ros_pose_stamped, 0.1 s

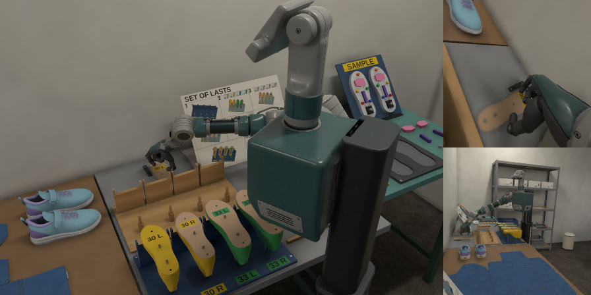R 655 -160 28, 2 0 -100, 99 10 2, 32, tips 16 14 108, 16 79 109, 6 44 75, -10 40 66, -21 39 59. Base. Camera -247 684 880, 50 -68 -53, -81 -58 -3
pose: {position: {x: 0.6554, y: -0.1600, z: 0.0283}, orientation: {x: 0.671, y: 0.741, z: 0.005, w: 0.007}}
gripper: {position: 0.0319}
thumb: {thumb_x: 0.0157, thumb_y: 0.0145, thumb_z: 0.1084}
index: {index_x: 0.0155, index_y: 0.0792, index_z: 0.1092}
middle: {middle_x: 0.0060, middle_y: 0.0435, middle_z: 0.0748}
ring: {ring_x: -0.0098, ring_y: 0.0400, ring_z: 0.0659}
little: {little_x: -0.0210, little_y: 0.0393, little_z: 0.0595}
base: {forward: 0.0000, left: 0.0000, turn_left: 0.000}

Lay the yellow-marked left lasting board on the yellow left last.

pose: {position: {x: 0.6550, y: -0.1573, z: 0.0285}, orientation: {x: 0.614, y: 0.789, z: 0.004, w: 0.002}}
gripper: {position: 0.0314}
thumb: {thumb_x: 0.0158, thumb_y: 0.0144, thumb_z: 0.1083}
index: {index_x: 0.0155, index_y: 0.0793, index_z: 0.1092}
middle: {middle_x: 0.0060, middle_y: 0.0428, middle_z: 0.0743}
ring: {ring_x: -0.0099, ring_y: 0.0400, ring_z: 0.0656}
little: {little_x: -0.0214, little_y: 0.0392, little_z: 0.0588}
base: {forward: -0.0002, left: 0.0000, turn_left: 0.000}
